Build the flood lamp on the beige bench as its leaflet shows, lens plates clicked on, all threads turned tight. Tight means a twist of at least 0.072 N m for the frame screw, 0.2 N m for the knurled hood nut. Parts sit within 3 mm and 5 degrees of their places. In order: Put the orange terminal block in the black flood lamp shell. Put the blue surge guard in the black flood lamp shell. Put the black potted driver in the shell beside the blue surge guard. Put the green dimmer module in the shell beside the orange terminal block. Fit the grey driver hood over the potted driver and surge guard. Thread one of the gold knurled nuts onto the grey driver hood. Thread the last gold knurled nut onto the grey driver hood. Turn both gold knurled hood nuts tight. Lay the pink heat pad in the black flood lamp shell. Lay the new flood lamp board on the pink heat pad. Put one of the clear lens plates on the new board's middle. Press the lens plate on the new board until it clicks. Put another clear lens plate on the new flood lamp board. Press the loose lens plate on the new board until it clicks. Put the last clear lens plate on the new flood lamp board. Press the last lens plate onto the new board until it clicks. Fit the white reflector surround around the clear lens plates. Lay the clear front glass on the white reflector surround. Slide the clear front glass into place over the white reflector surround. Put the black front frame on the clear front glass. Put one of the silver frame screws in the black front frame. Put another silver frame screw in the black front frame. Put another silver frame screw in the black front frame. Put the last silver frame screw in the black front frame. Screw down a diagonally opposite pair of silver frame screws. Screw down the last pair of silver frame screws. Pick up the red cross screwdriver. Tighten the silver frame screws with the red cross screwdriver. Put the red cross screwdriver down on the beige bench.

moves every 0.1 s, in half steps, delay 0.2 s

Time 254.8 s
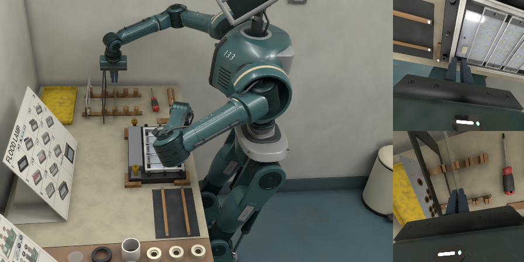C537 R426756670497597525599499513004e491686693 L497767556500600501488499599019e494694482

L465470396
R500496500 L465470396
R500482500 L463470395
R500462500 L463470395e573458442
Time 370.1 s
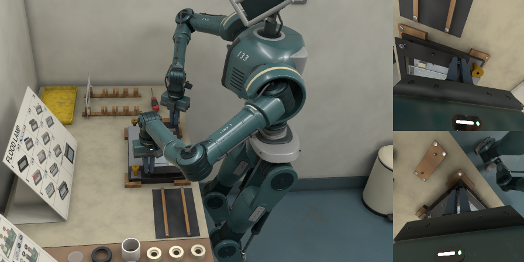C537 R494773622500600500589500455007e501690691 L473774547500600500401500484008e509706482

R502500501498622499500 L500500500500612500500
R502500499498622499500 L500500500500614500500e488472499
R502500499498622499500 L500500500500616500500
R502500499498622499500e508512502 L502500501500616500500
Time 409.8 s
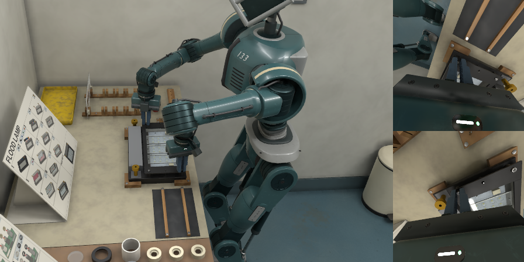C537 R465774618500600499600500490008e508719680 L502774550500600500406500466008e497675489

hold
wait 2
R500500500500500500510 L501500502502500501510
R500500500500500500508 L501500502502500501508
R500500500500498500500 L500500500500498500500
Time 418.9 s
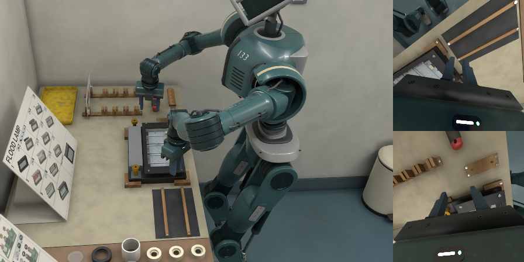C537 R468766638498597526600502502054e510710689 L495759527500600500453500412020e519667462

R515528601539484500500 L471470406500416500500
R512530573531490502500 L475468407500418500500
R508534541516494500500 L474468409500418500500
R502528515506498500500 L476474415501426498500
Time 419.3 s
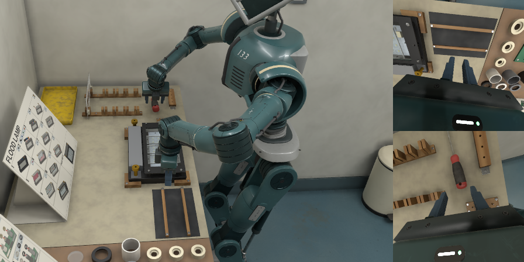C537 R471772660492585551599500514054e515708694 L490752508500600501512501401020e535667452

R499514502 L477478428501436498500
L483482446498450499500
L489486462498466499500
L493492480500480500500
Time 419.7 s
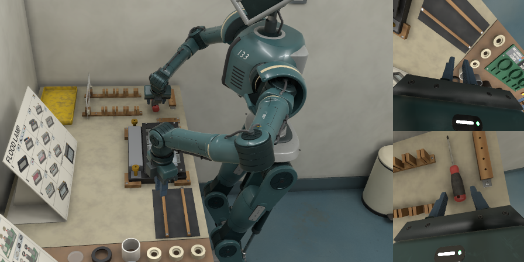C537 R472776663491583555599500516054e516709694 L485747491500600501559501420020e544667449

L496498491
Le498494501
hold
hold
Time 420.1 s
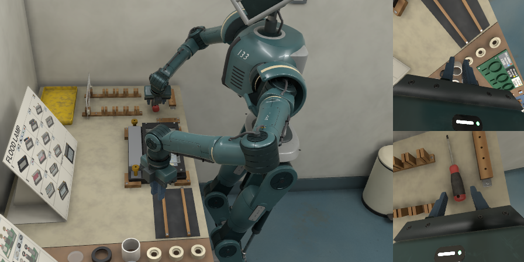C537 R472776663491583555599500516054e516709694 L484746487500600501569500428020e545667449

hold
L500500500
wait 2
R498506506500498500500
R497516512500496500500
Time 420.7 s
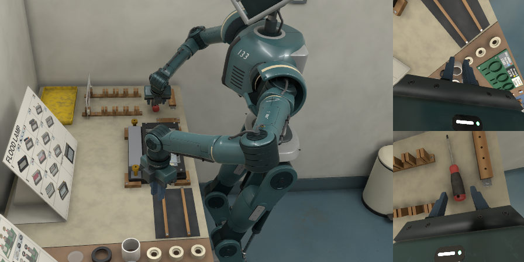C537 R472776663491583555599500516054e516709693 L484746487500600500569500427020e544667449

R497526520
R494532523500496500500
R494530523
R497524518
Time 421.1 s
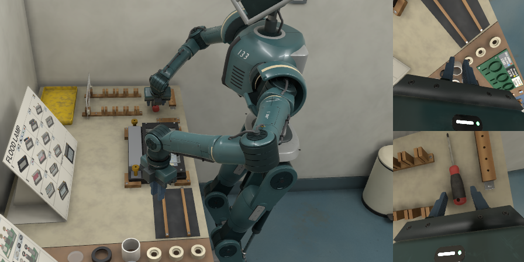C537 R471781666490583555598500518054e517709694 L484746487500600500569500427020e545667449

R499516512
hold
hold
R498500499499500502466
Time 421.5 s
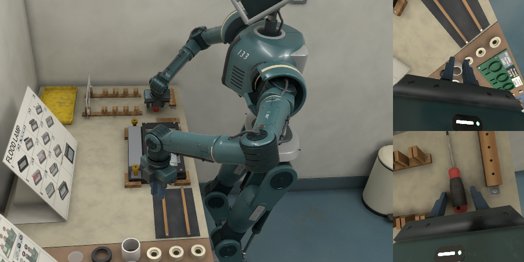C537 R470785669490583555598500519054e518710694 L484746487500600500569500427020e545667449

hold
R500500500
hold
hold
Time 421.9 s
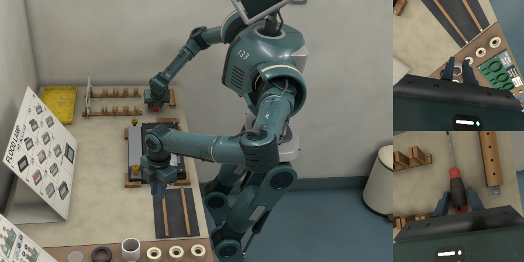C537 R470785669489583555598500519033e518710695 L484746487500600500569500427020e545667449

hold
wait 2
R500482500
R501460498
R500438494497500497500e496470515
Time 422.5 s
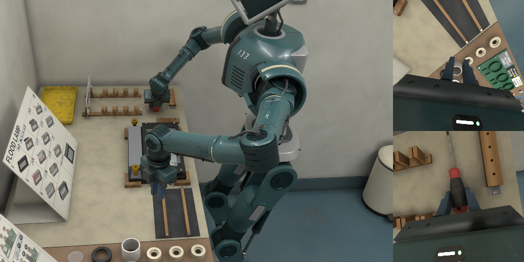C537 R470783669489583555598500519033e518709695 L484746487500600500569500427020e545667449

R498424485491500494500
R495416470478498490500
R494416453463496484500
R491418438452492477500
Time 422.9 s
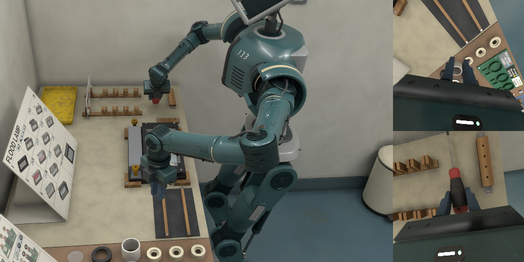C537 R470769666492587548598498519033e518703698 L484746487500600500569500427020e545667449

R490422427445492473500
R488422418439492474500
R489424416436492475500
R490430419440492478500
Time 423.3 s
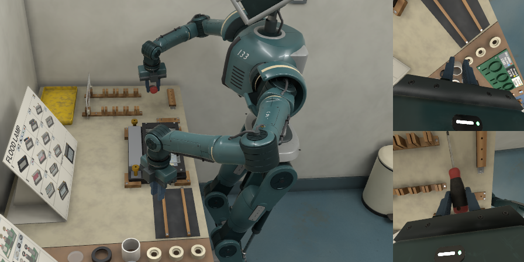C537 R468753652507599512596490527033e516697700 L484746487500600500569500427020e545667449

R490438427445492482500
R491450440452494486500e487500493
R493458449457496489500
R491460446455496488500
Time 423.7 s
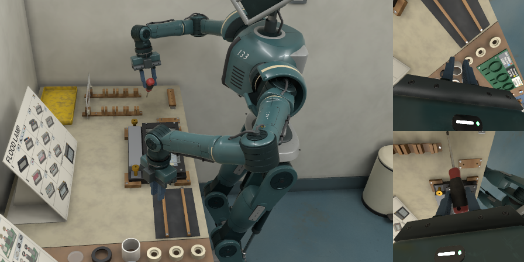C537 R466738636523593471592489537033e513697698 L484746487500600500569500427020e545667449

R491458438450494487500
R488464433446494486500
R490474435447494488500
R492484450457496491500
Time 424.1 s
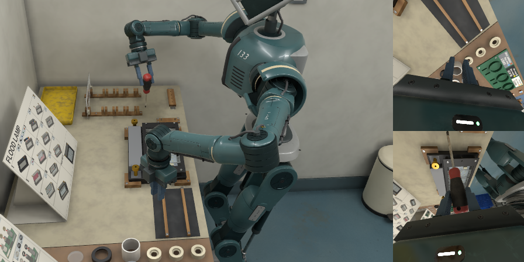C537 R464730623533574441590495544033e510701694 L484746487500600500569500427020e545667449

R494494466470498494500
R496498483484500498500
hold
hold
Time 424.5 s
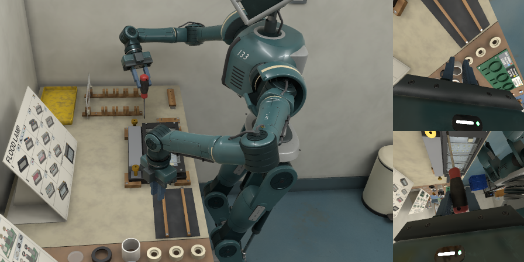C537 R463729616536560429589500545033e509706691 L484746487500600500569500427020e545667449

hold
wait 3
R504502501
R508506502
R510508503
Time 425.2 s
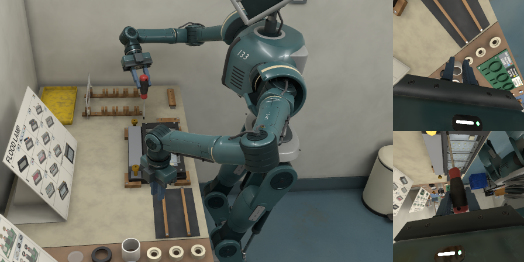C537 R463729617536561429589500545033e510706691 L484746487500600500569500427020e545667449

R507508504
R507508504
R506510502
R504512499
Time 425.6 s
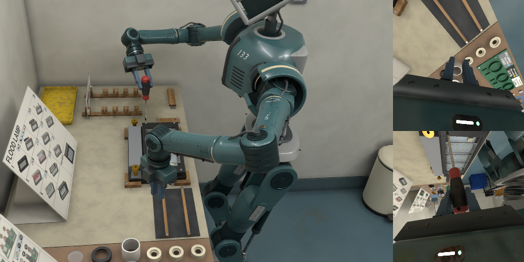C537 R465731617536561429589500545033e511706692 L484746487500600500569500427020e545667449

R502512499
R501510498
R501510498
R502512499
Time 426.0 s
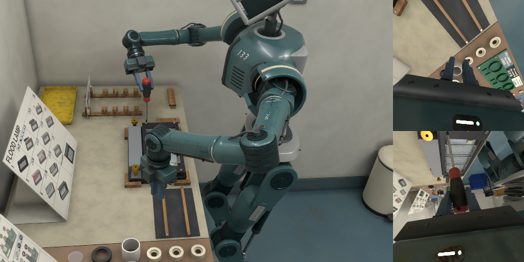C537 R466733617536561429589500545033e512707692 L484746487500600500569500427020e545667449

R502512499
R500500500500500500500
hold
hold
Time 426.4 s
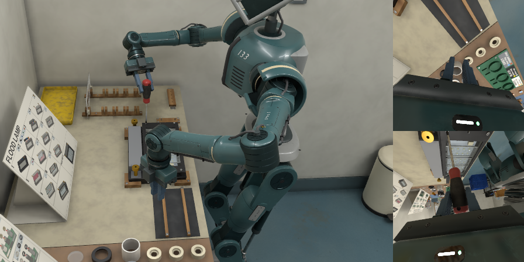C537 R466734617535561429589501545033e512707693 L484746487500600500569500427020e545667449

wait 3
R502500501501500498500
R502502501501502498500
R502504501501506498500
R500504500501518498500
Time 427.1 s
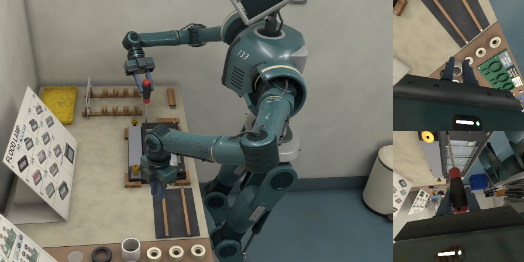C537 R466734617535561429589501545033e512707693 L484746487500600500569500427020e545667449

R500504500501528498500
R500504500501536498500
R500504500501538498500
R500504500501536498500
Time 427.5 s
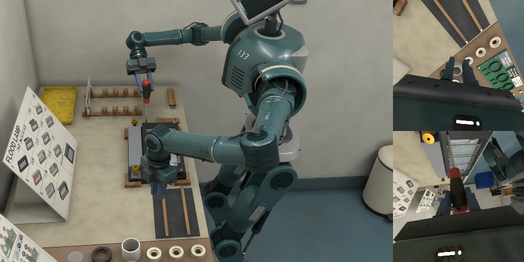C537 R466734617524561424595501531033e518705697 L484746487500600500569500427020e545667449

R500502500501536498500
R500504500501538498500
R498504501501538498500
R498504501501538498500
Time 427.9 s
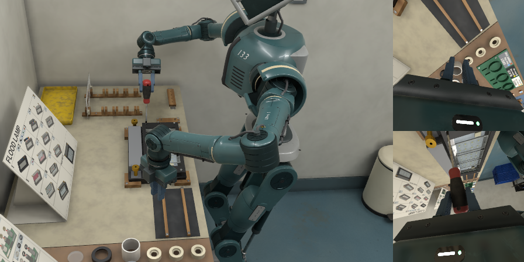C537 R465734617503560420600501505033e527701704 L484746487500600500569500427020e545667449

R498502501501536498500
R500502500501524498500
hold
hold
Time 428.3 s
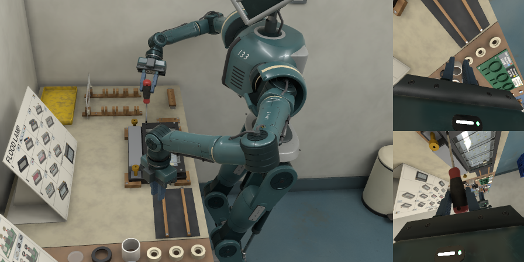C537 R465734617484560422598501481033e532695708 L484746487500600500569500427020e545667449

hold
R499504502501488498500
R498504501501476498500
R498502499501480498500
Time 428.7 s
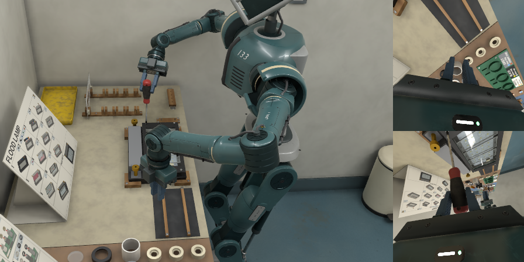C537 R465734617483560422598501479033e532696707 L484746487500600500569500427020e545667449

R498500499
R500496500
R500490500
hold
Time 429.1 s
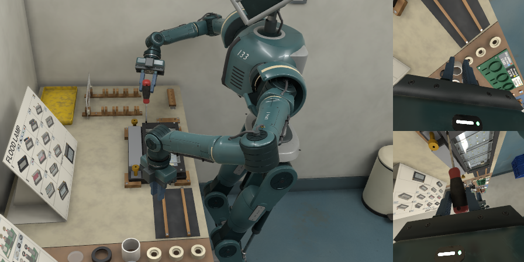C537 R465734617492560421600500490033e529698706 L484746487500600500569500427020e545667449

hold
hold
R500480494500498500500
R501466482500494500500
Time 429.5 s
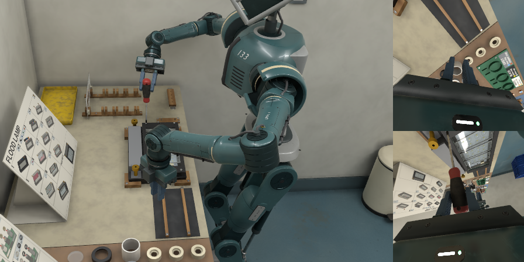C537 R465733617492560421600500490033e529698706 L484746487500600500569500427020e545667449

R505472450500486500500
R507490415500476500500
R509500393500470500500
R508502388500468500500
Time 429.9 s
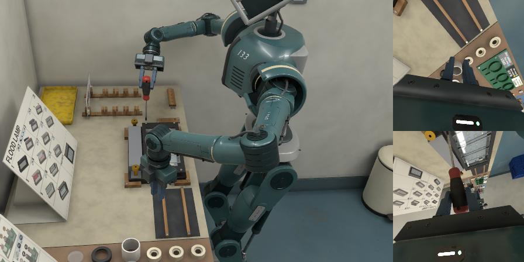C537 R466729610498560420600500497033e522703701 L484746487500600500569500427020e545667449

R510502389500468500500
R510500389500468500500
R510500391500470500500
R510500391500470500500
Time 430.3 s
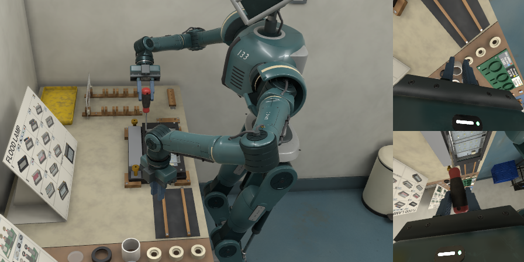C537 R468729587516561422598500521033e505712683 L484746487500600500569500427020e545667449

R510500391498470499500
R510500391498468499500
R511502395500470500500
R510502404499472502500
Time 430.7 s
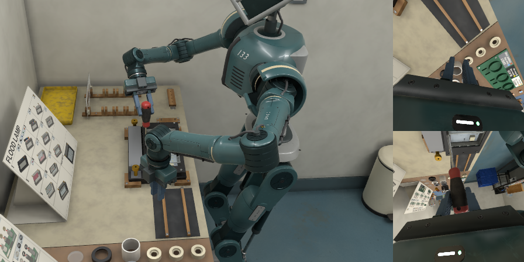C537 R470729564534560428591500542033e493715660 L484746487500600500569500427020e545667449

R507500425499478502500
R503498449500486500500
R503500474500494500500e491488473
hold
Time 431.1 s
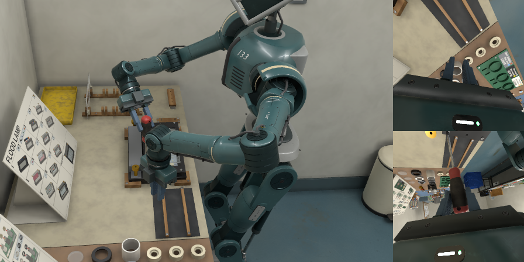C537 R472729546546561435581500558033e487712642 L484746487500600500569500427020e545667449

R498500499
hold
hold
hold
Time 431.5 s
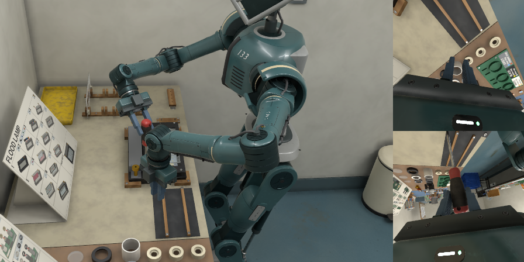C537 R472729544547560436580500560033e487711641 L484746487500600500569500427020e545667449

R504500501
R505504503
R507508504
R509508504500498500500
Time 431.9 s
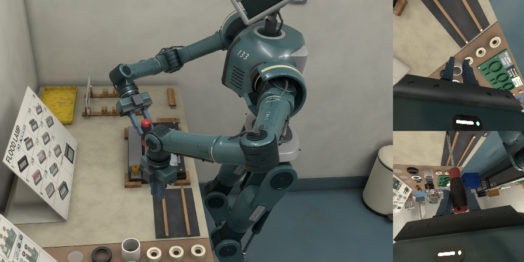C537 R473729544547560436580501560033e487712641 L484746487500600500569500427020e545667449

R509506504
R507508504
R505510503
R502512501
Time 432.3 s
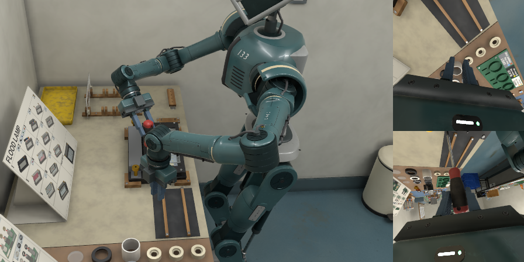C537 R474732545548560436580501560033e488713643 L484746487500600500569500427020e545667449

R500512500
R500512500
R500510500
R500510500
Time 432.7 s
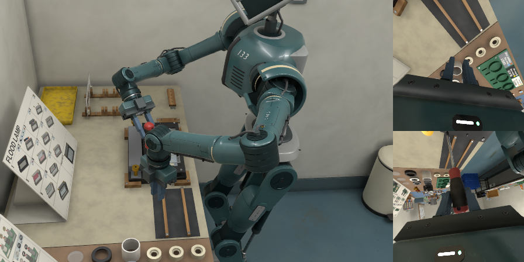C537 R475734545548560436580501560033e488714643 L484746487500600500569500427020e545667449

R500514500
R500500500
hold
hold
